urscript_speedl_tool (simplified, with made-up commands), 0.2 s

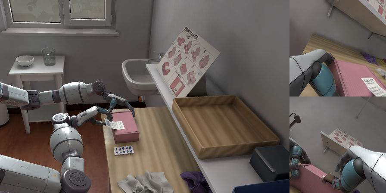R -144 859 1141, 78 58 26, 55 -82 18, 22, tips 22 36 153, 30 79 154, 6 78 154. L -71 931 1286, 21 53 -82, -97 0 -25, 119, tips 21 23 146, 30 -135 149, 6 -129 155. Base. Camera 1746, 4 51 86, 100 -8 0

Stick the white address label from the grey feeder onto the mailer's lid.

right: speedl(in_tool([0.001, -0.010, -0.001, 0.00, 0.00, 0.00]), a=5)
right: rq_move(225)
right: set_thumb([-0.005, 0.017, 0.000])
right: set_index([0.000, -0.012, 0.000])
right: set_middle([0.000, -0.016, 0.000])
left: speedl(in_tool([0.000, 0.000, 0.000, 0.00, 0.00, 0.00]), a=5)
left: rq_move(0)
left: set_thumb([0.000, 0.000, 0.000])
left: set_index([0.000, 0.000, 0.000])
left: set_middle([0.000, 0.000, 0.000])
set_base([0.000, 0.000, 0.00])
